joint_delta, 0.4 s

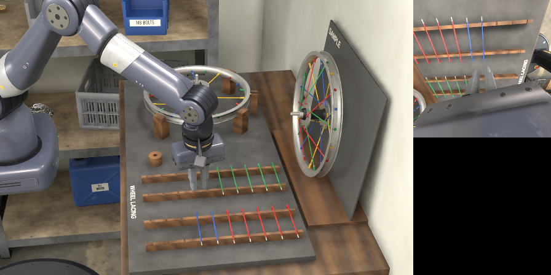R joints 35 49 65 4 68 43, 515 -294 130, 1 8 -100, -98 -18 -2, 14. Torso joints 542. Base. Camera 334 -1432 1036, 14 82 -56, 98 -17 0

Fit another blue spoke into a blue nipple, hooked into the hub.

R550582445497476579500 B500500500
